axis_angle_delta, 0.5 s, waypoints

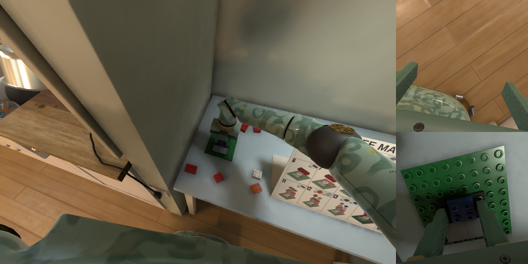R 527 -34 774, 0 0 -100, -18 -98 0, 39. L -59 315 513, -20 30 -93, 84 55 0, 110. Base. Camera 140 12 1361, 58 10 -81, 16 -99 0

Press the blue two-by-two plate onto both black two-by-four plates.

right position: -0.2 0.1 1.0
base: 0.0 0.0 0.0
